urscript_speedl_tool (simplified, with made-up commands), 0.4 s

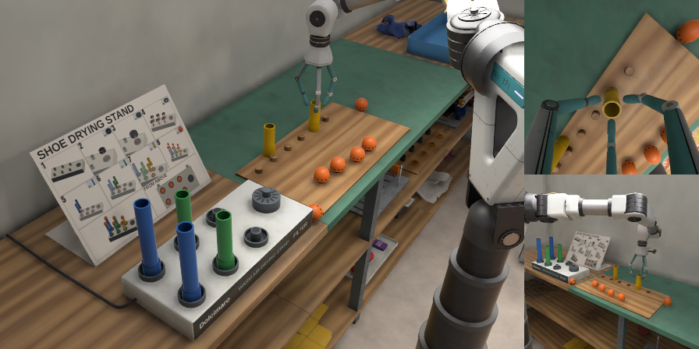R 177 822 1523, 1 100 0, 86 -1 -51, 47, tips 0 -29 200, 26 15 200, -27 15 200. Base. Camera 1742, 1 58 81, 100 -1 0

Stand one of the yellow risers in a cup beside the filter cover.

speedl(in_tool([0.001, 0.000, 0.028, 0.00, 0.00, 0.00]), a=5)
rq_move(211)
set_thumb([0.000, 0.019, 0.000])
set_index([-0.013, -0.008, 0.000])
set_middle([0.014, -0.008, 0.000])
set_base([0.000, 0.000, 0.000])
